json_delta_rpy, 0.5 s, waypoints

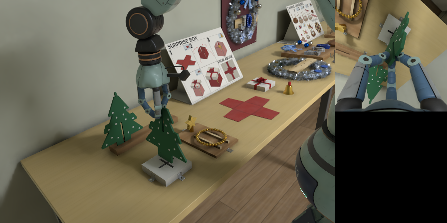R 451 -70 971, 0 2 -100, 60 80 1, 1, tips 0 -12 147, 5 5 146, -6 5 145. Base. Camera 273 562 1309, 20 -87 -46, -98 -18 -10

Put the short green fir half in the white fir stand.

{"arm": {"position": {"x": -2.1, "y": 2.0, "z": -10.8}, "rotation": {"roll": 0.1, "pitch": 0.0, "yaw": -0.1}, "grip": 0.06, "thumb": {"thumb_x": 0.0, "thumb_y": 17.7, "thumb_z": -9.7}, "index": {"index_x": -18.6, "index_y": -12.9, "index_z": -14.5}, "middle": {"middle_x": 18.5, "middle_y": -12.1, "middle_z": -13.8}}, "base": {"forward": -0.3, "left": 0.1, "turn_left": 0.0}}
